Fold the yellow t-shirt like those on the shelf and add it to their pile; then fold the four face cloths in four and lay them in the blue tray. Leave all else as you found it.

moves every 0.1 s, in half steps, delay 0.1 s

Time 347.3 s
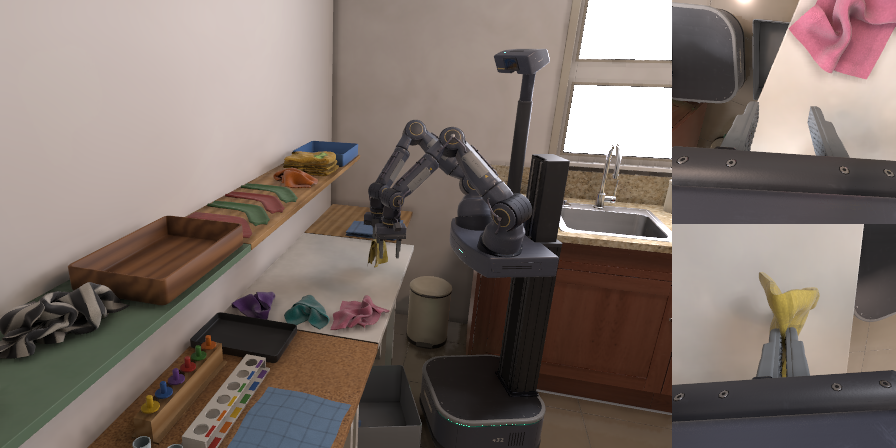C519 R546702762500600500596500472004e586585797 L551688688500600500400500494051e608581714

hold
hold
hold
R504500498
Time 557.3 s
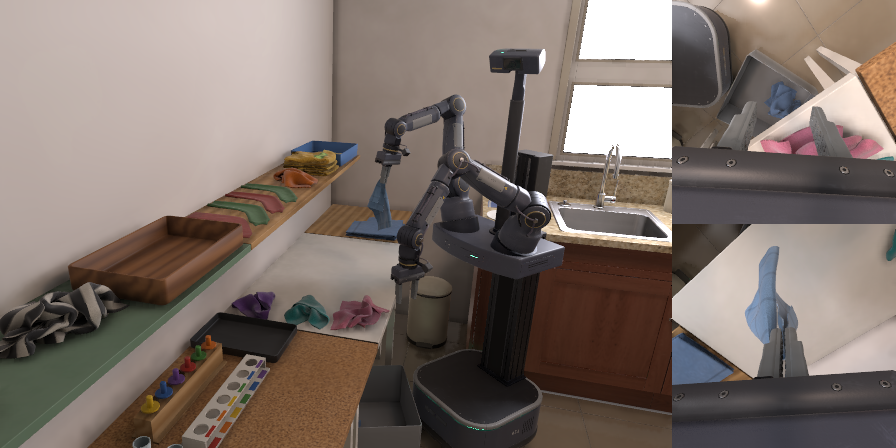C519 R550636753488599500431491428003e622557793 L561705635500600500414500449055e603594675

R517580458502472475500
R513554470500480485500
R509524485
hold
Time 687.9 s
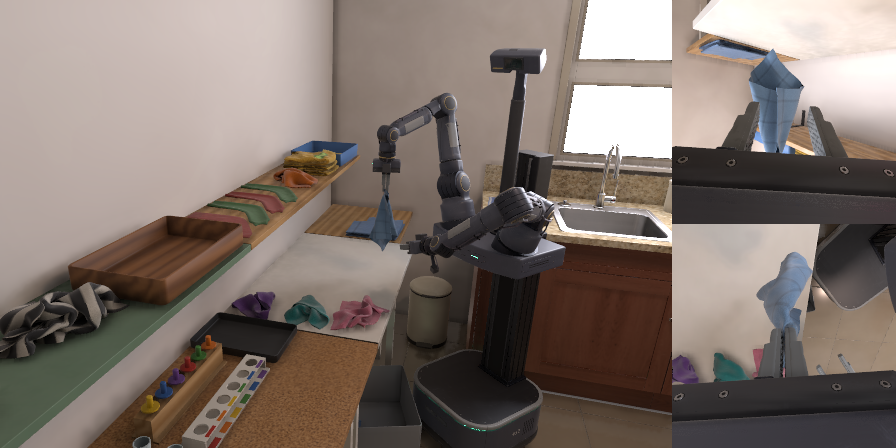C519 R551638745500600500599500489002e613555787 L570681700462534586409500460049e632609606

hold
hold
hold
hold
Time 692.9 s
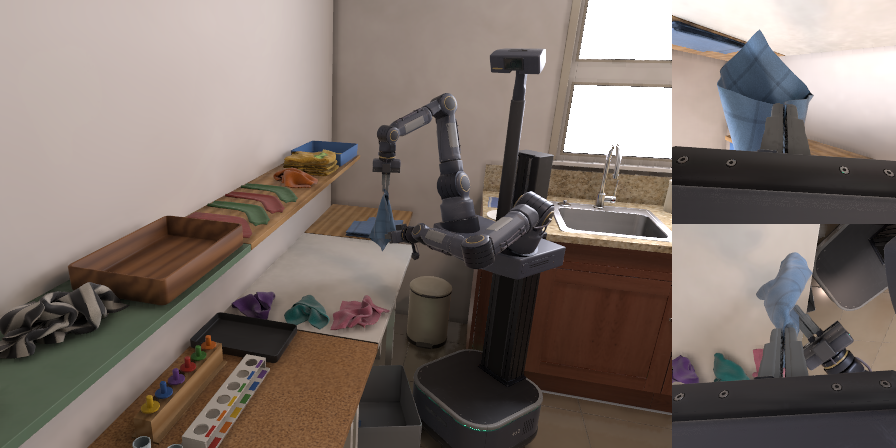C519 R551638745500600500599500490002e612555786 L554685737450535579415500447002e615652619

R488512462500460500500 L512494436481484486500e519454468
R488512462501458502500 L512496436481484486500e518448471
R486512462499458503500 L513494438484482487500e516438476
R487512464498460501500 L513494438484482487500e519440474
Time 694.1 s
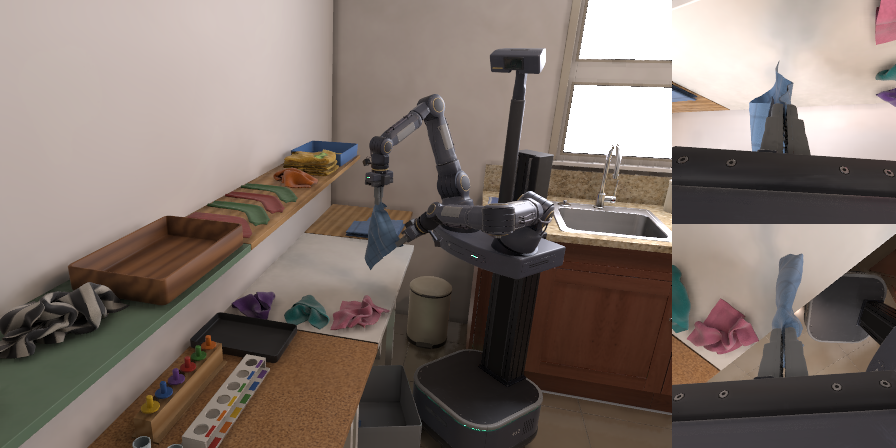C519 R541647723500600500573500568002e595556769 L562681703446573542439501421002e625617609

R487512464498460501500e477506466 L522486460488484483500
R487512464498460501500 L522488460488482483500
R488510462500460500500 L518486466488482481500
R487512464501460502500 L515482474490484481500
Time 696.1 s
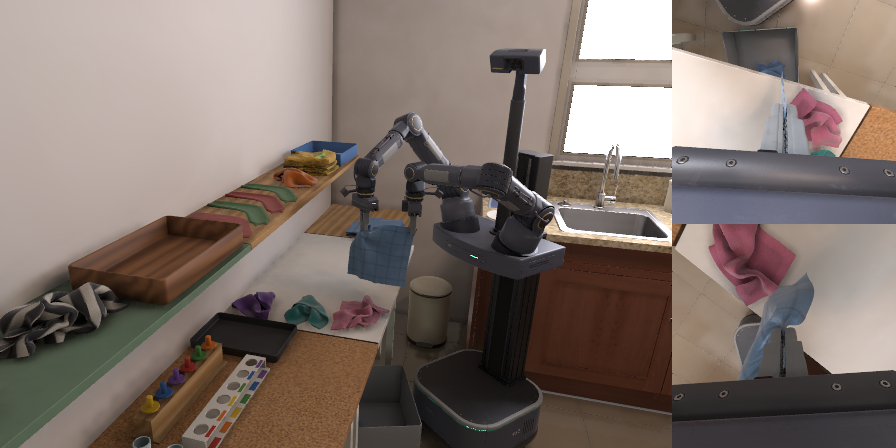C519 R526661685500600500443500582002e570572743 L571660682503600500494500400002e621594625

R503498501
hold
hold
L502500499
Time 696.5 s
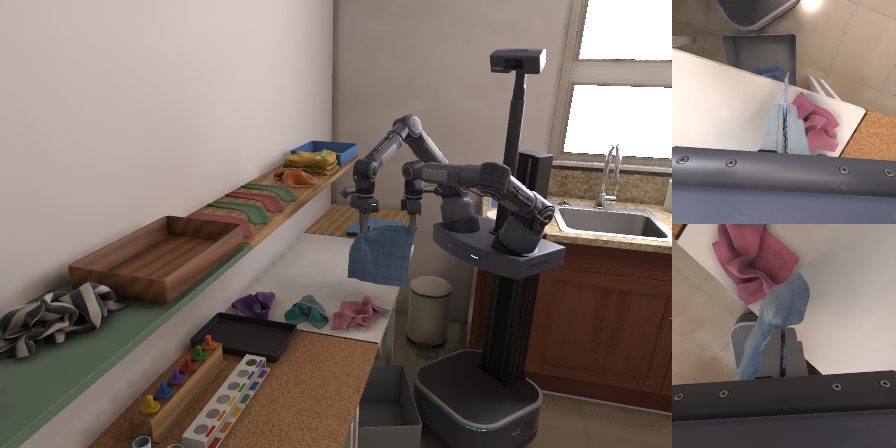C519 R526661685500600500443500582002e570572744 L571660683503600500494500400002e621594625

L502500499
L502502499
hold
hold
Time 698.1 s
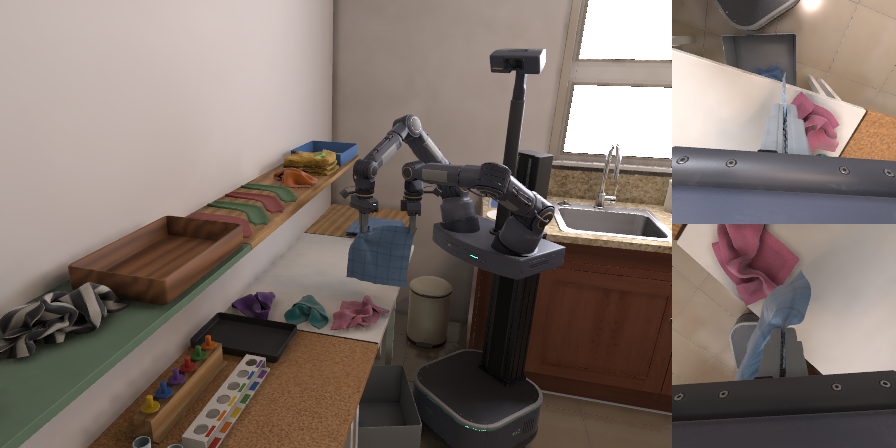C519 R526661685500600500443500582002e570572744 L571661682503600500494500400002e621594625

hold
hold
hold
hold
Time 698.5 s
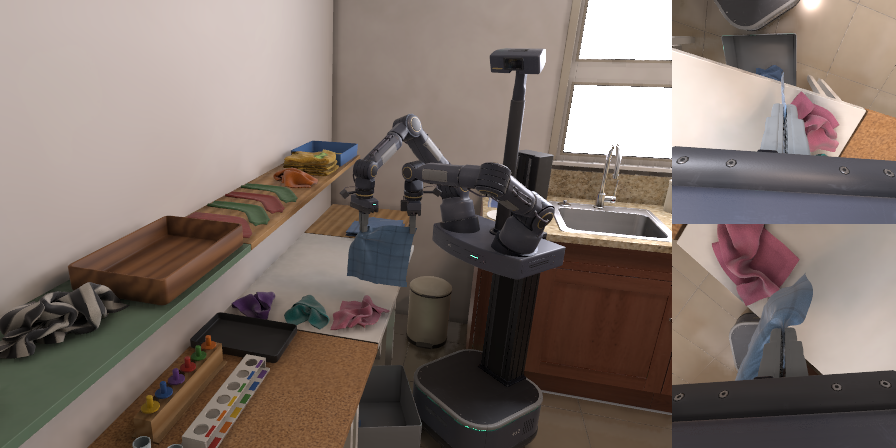C519 R526661685500600500443500582002e570572744 L571661682503600500494500400002e621594625

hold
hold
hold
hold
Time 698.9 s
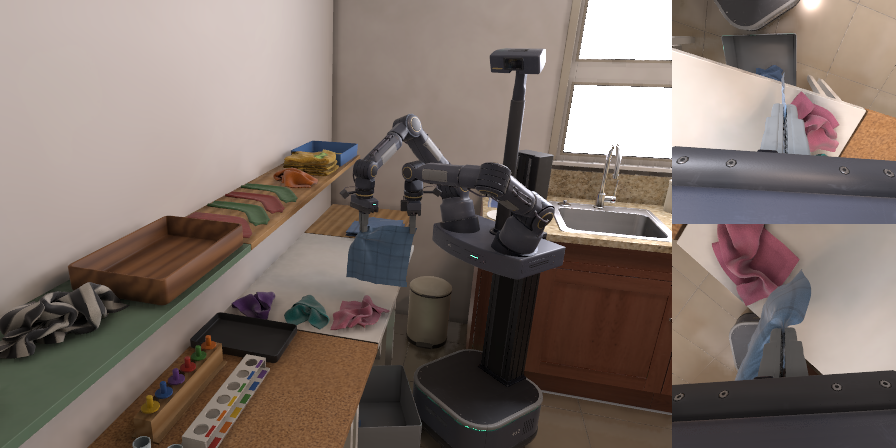C519 R526661685500600500443500582002e570572744 L571661682503600500494500400002e621594625

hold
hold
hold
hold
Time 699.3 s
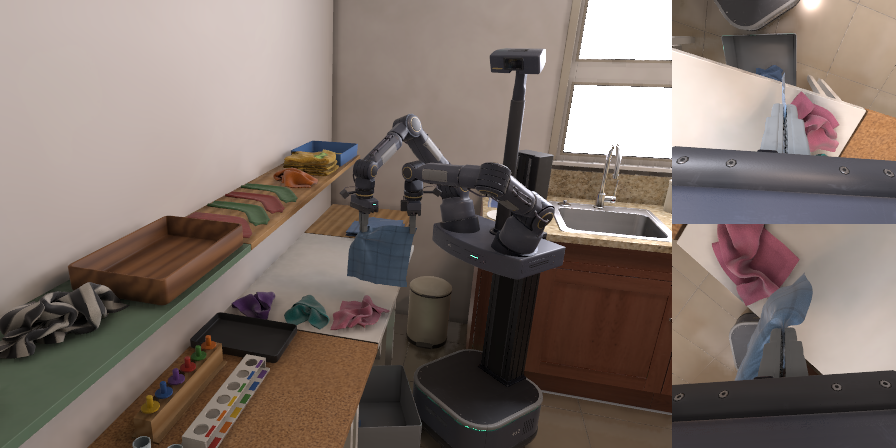C519 R526661685500600500443500582002e570572744 L571661682503600500494500400002e621594625

B500501499
B501507496
B503517489
L503498497 B506529480
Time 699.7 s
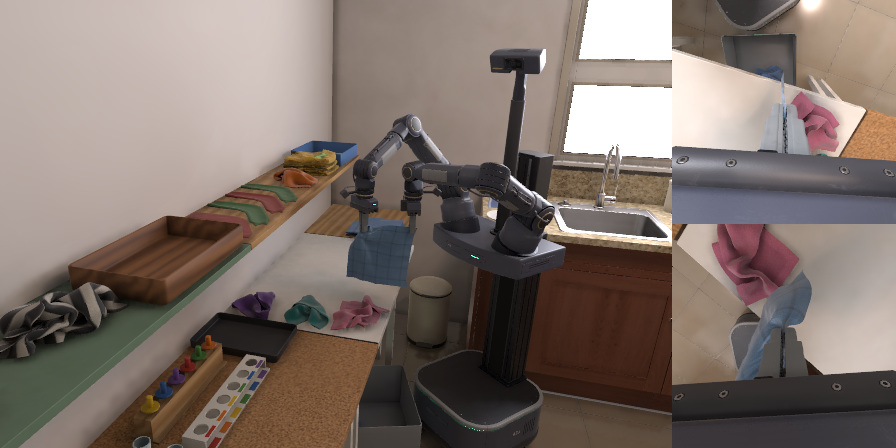C519 R526661685500600499444501583002e571572742 L571661682503600499493499400002e621594623

B509540472
B511550467
B512556462
B514562458
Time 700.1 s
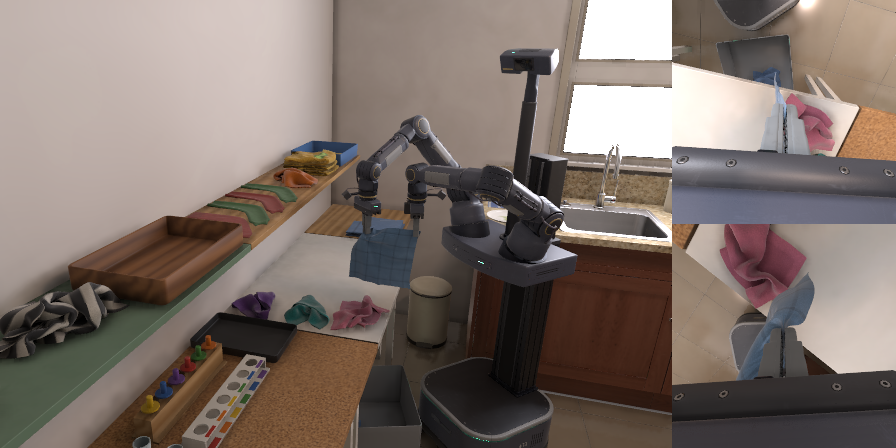C519 R530661678500600500453500588002e579573732 L574661669503600499483500402002e618594608

B515567453
B515568454
B515567454
B515566455
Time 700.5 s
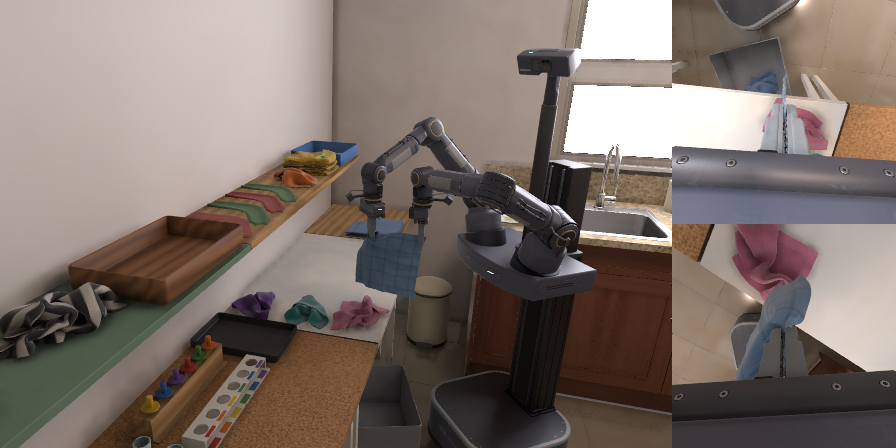C519 R533660668500600500465500594002e589573716 L576661654503600499470500405002e611594588

B513559459
B512554463
B510546469
B508536476
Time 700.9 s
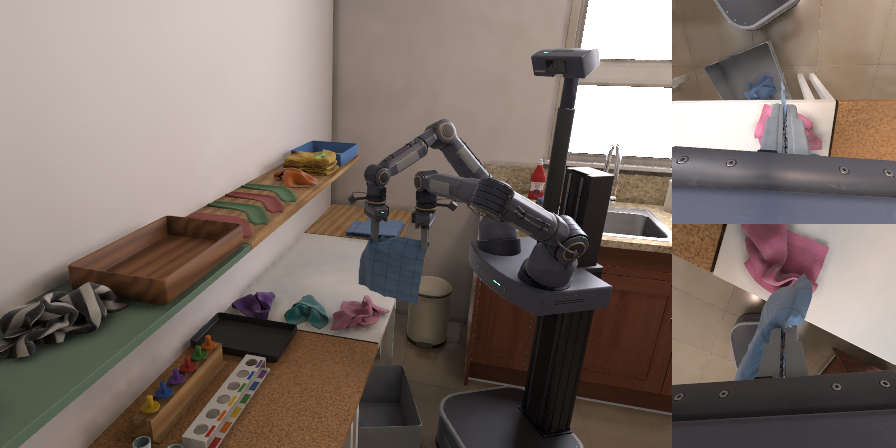C519 R535661661500600500474500597002e596572702 L576661642503600499461500408002e604594573

B505524484
B502513491
B502505498
B505505501
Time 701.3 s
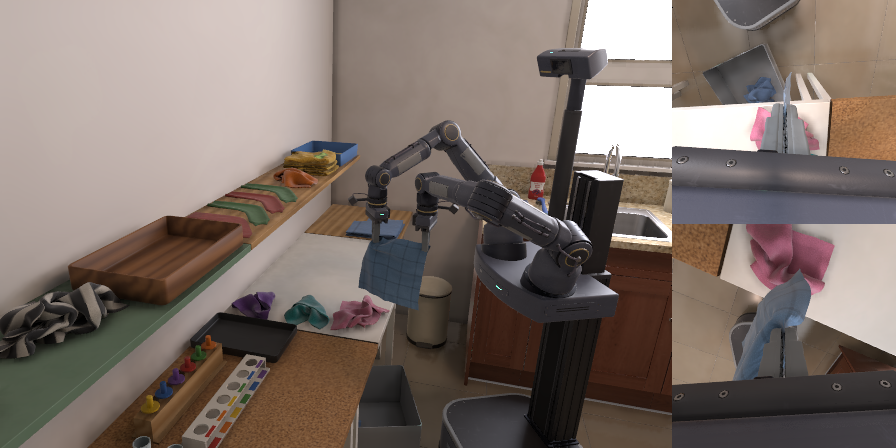C519 R535660659500600500477500597002e597572698 L576660640503600498459500409002e601594568

B511511503
B517518504
B523525505
B528531506
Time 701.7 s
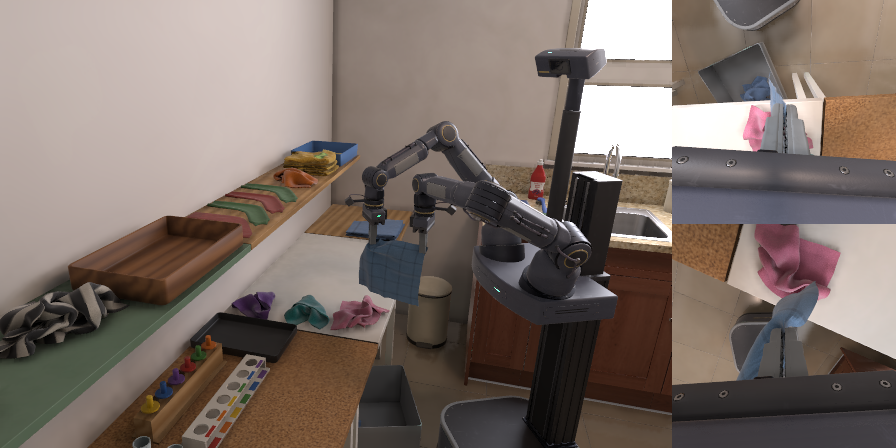C519 R530661651500600500476500597002e591573689 L571661632503600498459500409002e597594560

B533535507
B537540508
B540543509
B544548510
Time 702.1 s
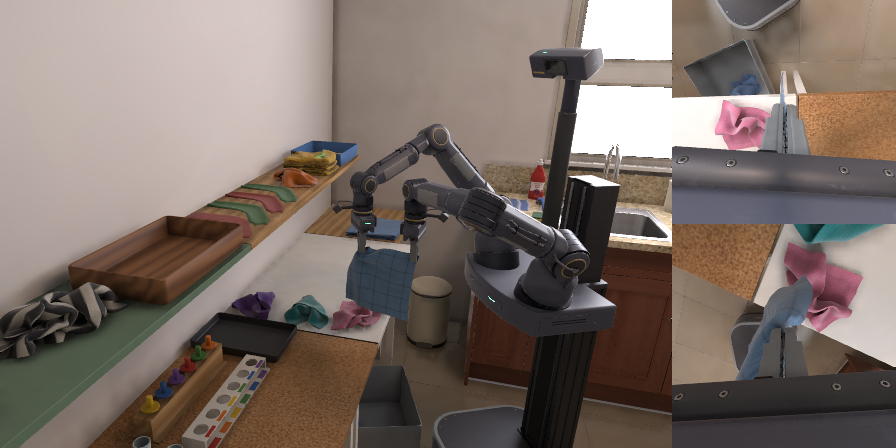C519 R518661630500600500473500596002e579573669 L560661612503600498461500408002e588594540

B547550511
B548552511
B550555511
B552557511
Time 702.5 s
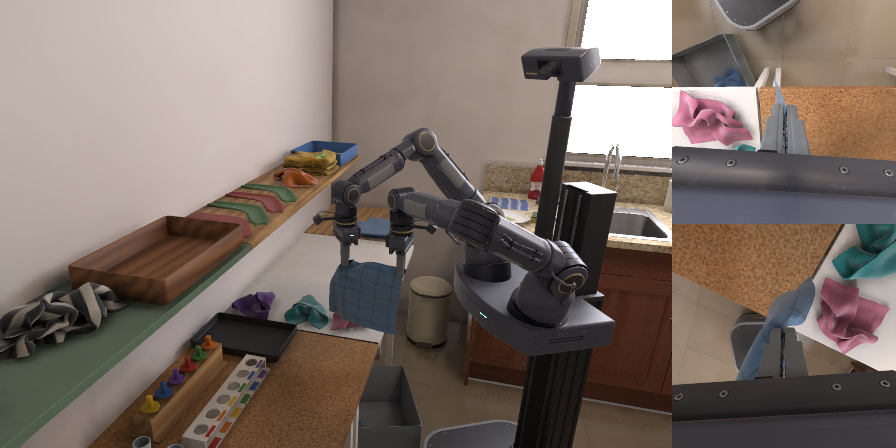C519 R501661596500600500470500595002e563572642 L543661580503600499465500406002e575594513

B551556512
B551555512
B550554511
B549553511
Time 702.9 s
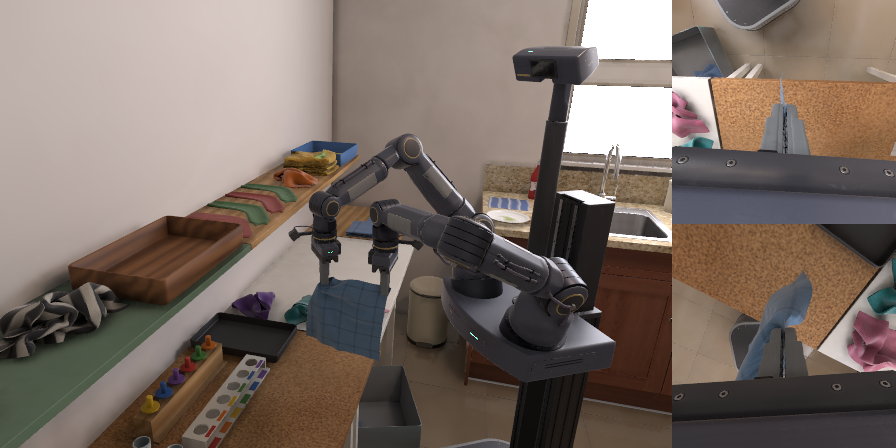C519 R488660568500600500467500595002e546572612 L531661553503600499467500405002e563594484

B546551510
B544547510
B542545509
B537540508
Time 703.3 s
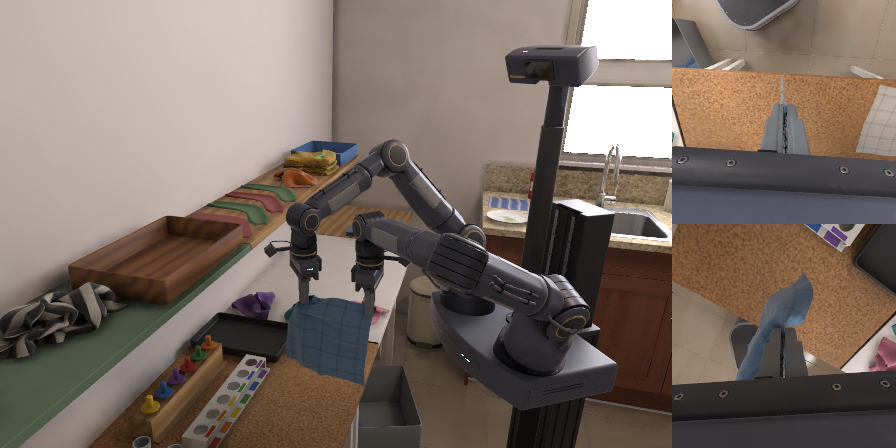C519 R474661537500600500464500593002e533572586 L517661523503600499470500404002e553594458

B533536507
B528530506
B524525506
B518520504
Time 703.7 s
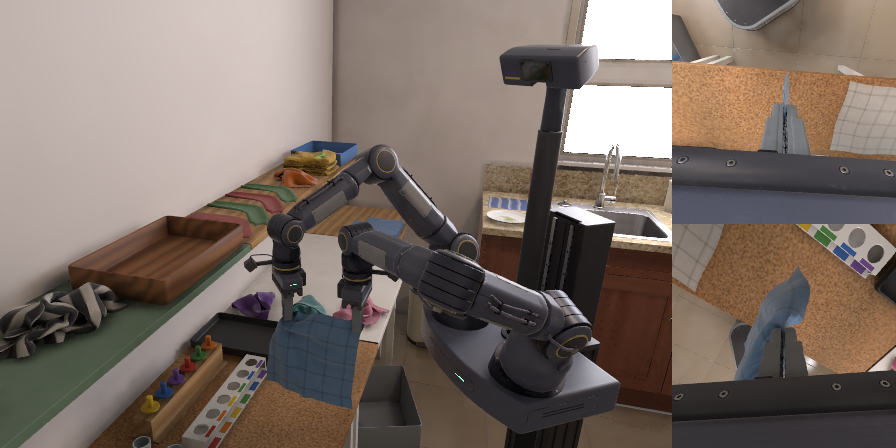C519 R467661520500600500463500593002e524572568 L511661507503600499472500404002e547594441

B512513503
B507508501
hold
hold
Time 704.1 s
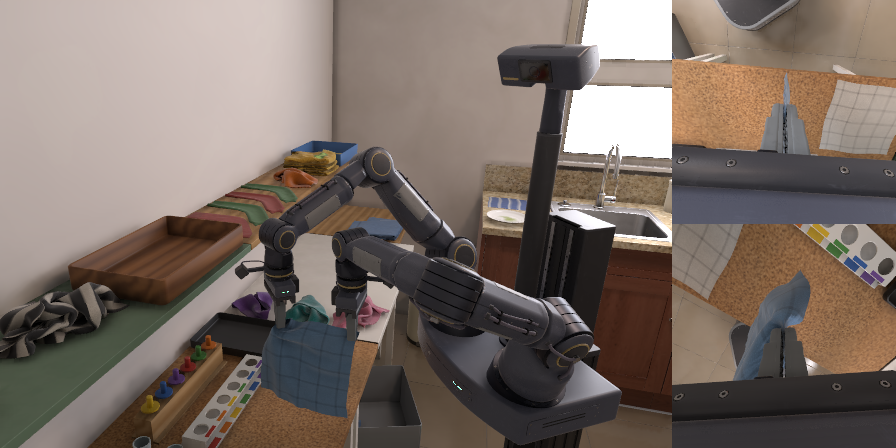C519 R466660516500600500463500593002e522572563 L509661503503600499472500404002e545594435

hold
hold
hold
hold
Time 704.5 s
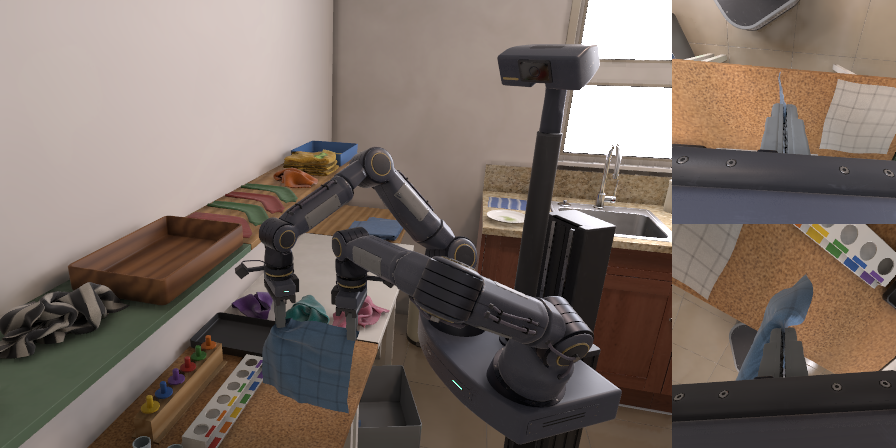C519 R466661516500600500463500593002e522572563 L509661503503600499472500404002e545594436

hold
hold
hold
hold
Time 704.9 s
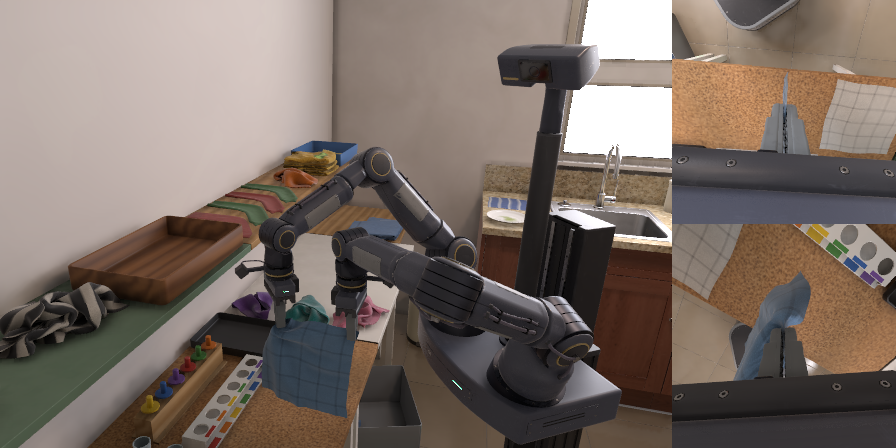C519 R466661516500600500463500593002e522572563 L509661503503600499472500404002e545594436

hold
hold
hold
hold
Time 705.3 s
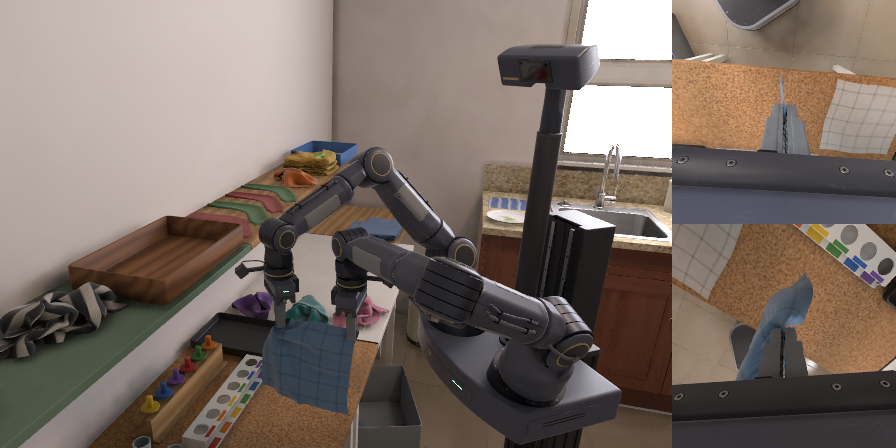C519 R466661516500600500463500593002e522572563 L509661503503600499472500404002e545594436

hold
hold
hold
hold
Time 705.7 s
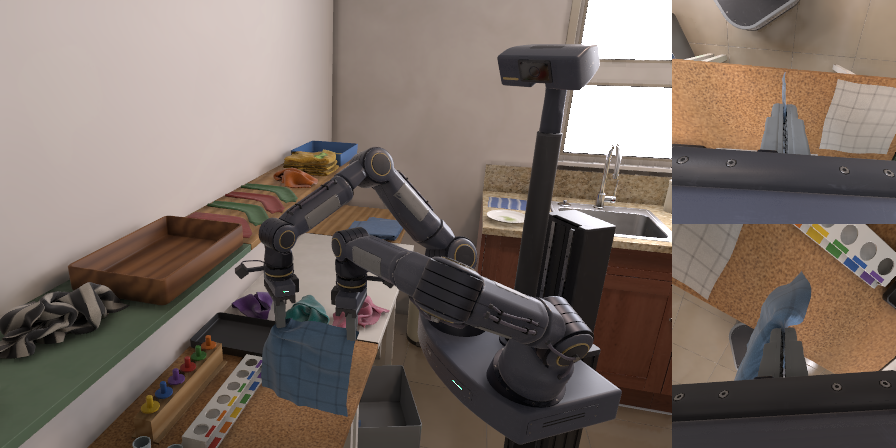C519 R466661516500600500463500593002e522572563 L509661503503600499472500404002e545594436

R488508483502502504500 L488504483
R474516465502504510500 L474510465
R465522454503504512500 L465514454
R465520454504504514500 L465514454
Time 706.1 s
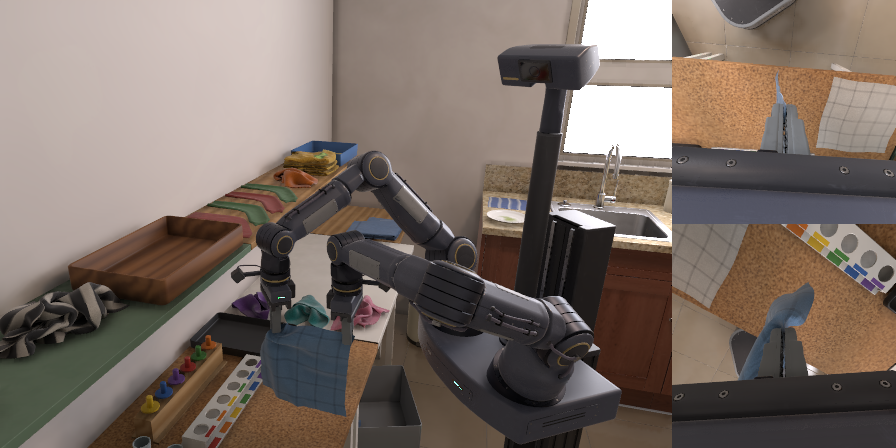C519 R460664509494600501465497594002e519576558 L504663496503600499472500404002e546596433

R466520456503504512500 L467514458
R467520458503504512500 L467514458
R465520458503504512500 L467514458
R466520456504504514500 L467514458
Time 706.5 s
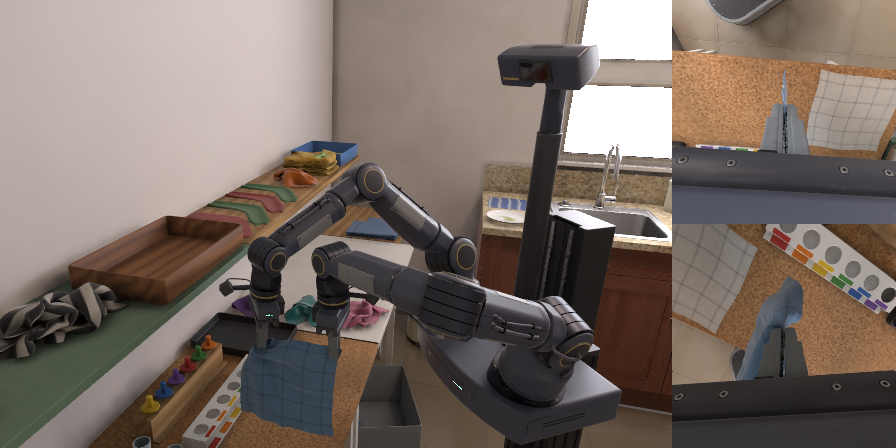C519 R454668502488599504468492594002e516581549 L497666489503600499472500404002e546599430

R464520457504504514500 L467512458
R467522460503504512500 L469514459
R476528465501504508500 L477520462
R487536469 L487528469
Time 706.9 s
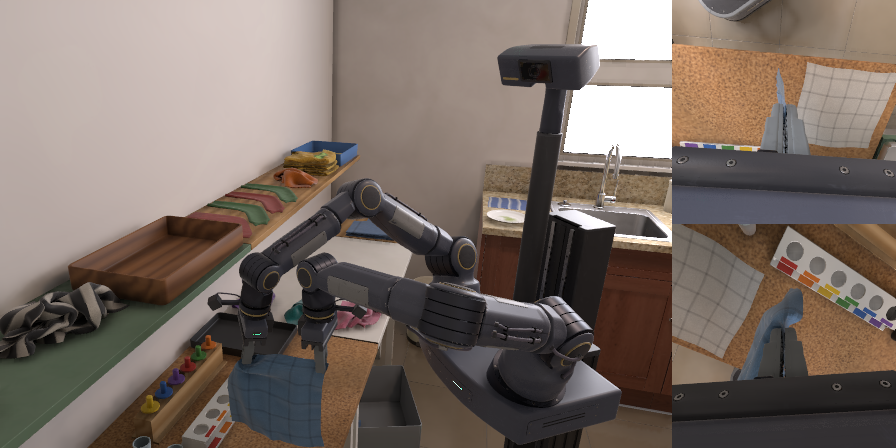C519 R447674492480598506471488595002e513589539 L490670479503600499472500404002e546602427

R494540470499502503500 L495532472
R495540472498504501500 L495534472
R495538472 L495532472
R494538476498504501500 L493532475
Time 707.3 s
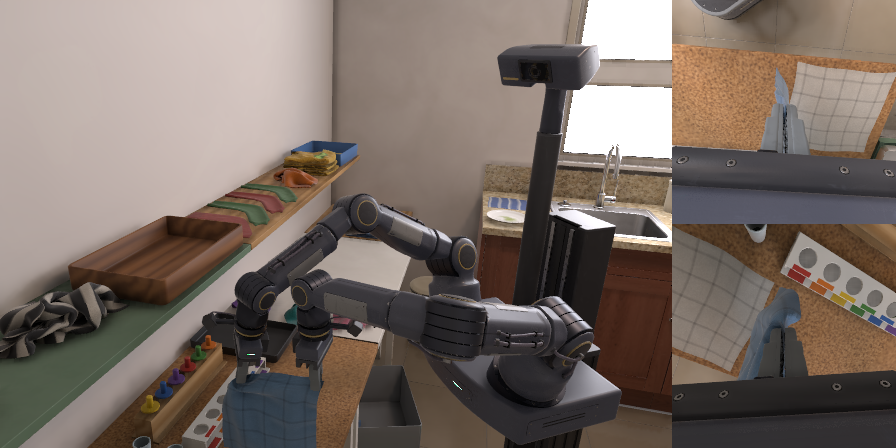C519 R445683486480598506473489596002e511597534 L489677473503600499472500404002e546606424

R501536497496504500500 L501532497498500501500
R508532523491504499500 L508530525494500502500
R510528539490502498500 L513530540491500504500
R512528538490502498500 L514528542490500502500
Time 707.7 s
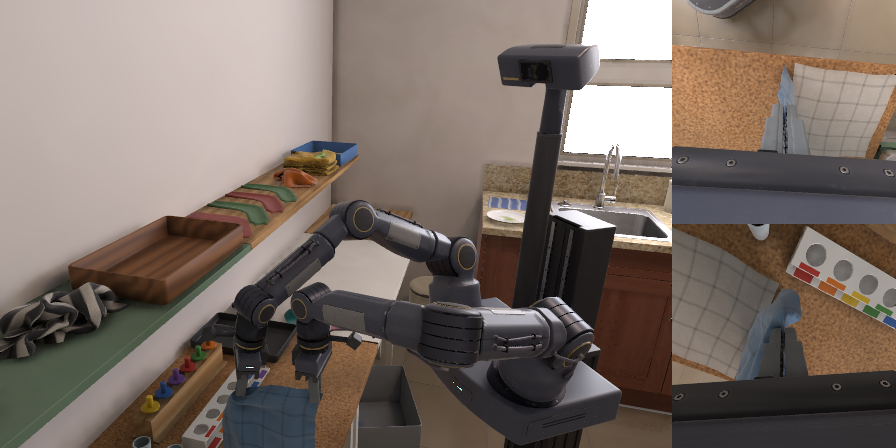C519 R446689489481598502475493597002e509597537 L489683477502600496472496404002e544608426

R511530537490502498500 L515532539492500501500
R511528537490504498500 L514530538493500503500
R512530538488504497500 L514532542491500504500
R513530540485504496500 L515534546488500503500
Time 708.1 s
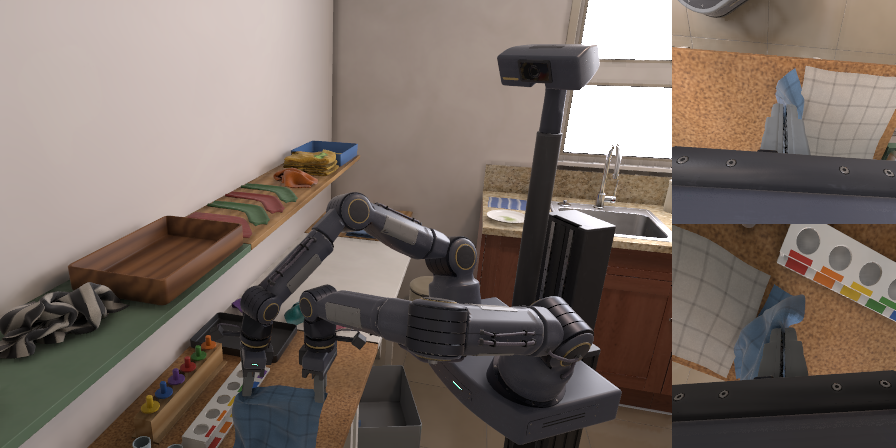C519 R448695496483598495477501597002e508595544 L492690485500599490473490404002e540610432

R514532544485504496500 L514536548488500503500
R514530542485504496500 L516536548488500503500
R513532540484504494500 L515536546489500505500
R514532542484504494500 L515536546489500505500
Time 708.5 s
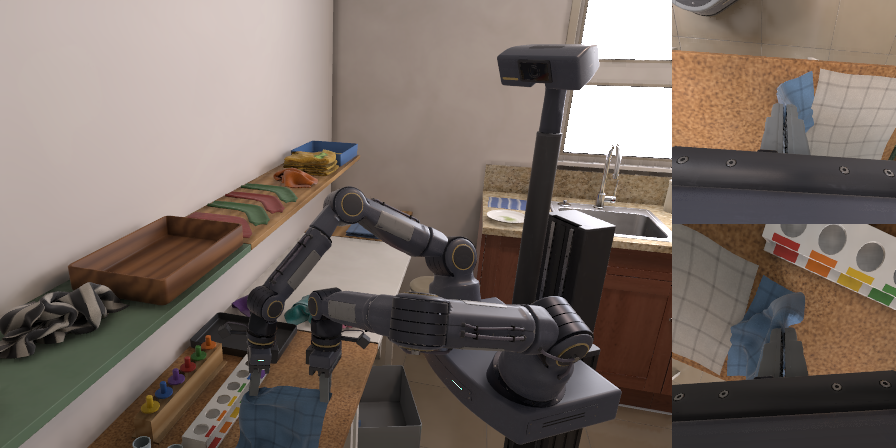C519 R450702505487598485480512597002e505596555 L495697494498598481473481406002e534612443

R514530542484504494500 L515536546486500504500
R513530540485504496500 L516536548486500504500
R514532542484504494500 L516536548486500504500
R515530541484504494500 L516536548489500505500
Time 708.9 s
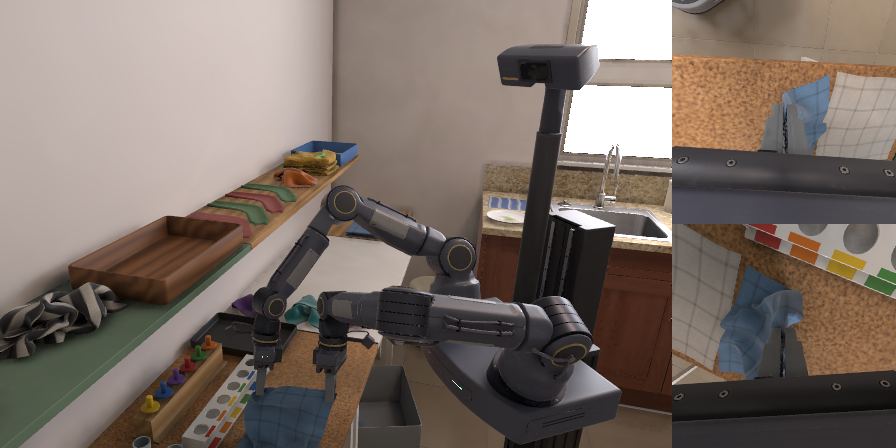C519 R453709515491596473484525595002e502599567 L498706505496596471474471408002e530616456

R515530546485506496500e491532571 L518536551489500505500
R515528546486506497500e495534576 L516536554486500504500
R515524546488506497500e499536579 L516534554486500504500
R516524548488506497500e502540582 L519536555484502504500
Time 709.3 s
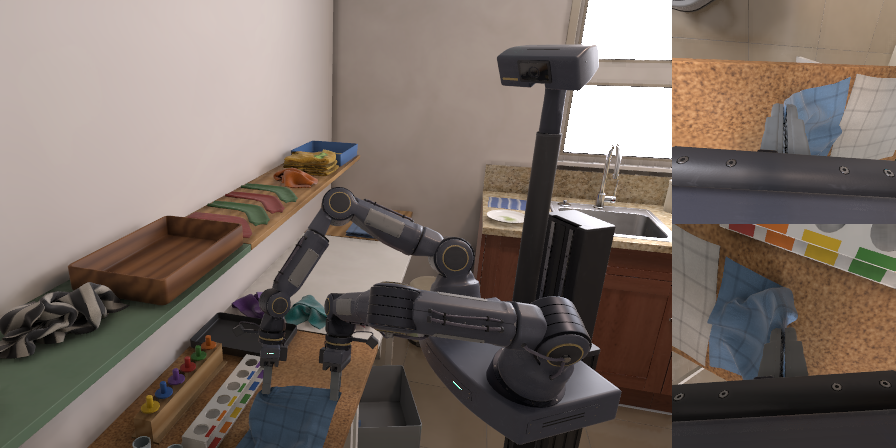C519 R455715523492593465488534593002e502605583 L500713515494593463475463411002e527622471

R518524547486506497500e507544582 L518534553487502505500
R516526548486508497500e513546581 L518534553486500504500
R515524546486508497500e517552580 L516534554486500504500
R514524544488506497500e520554576 L518534553486500504500
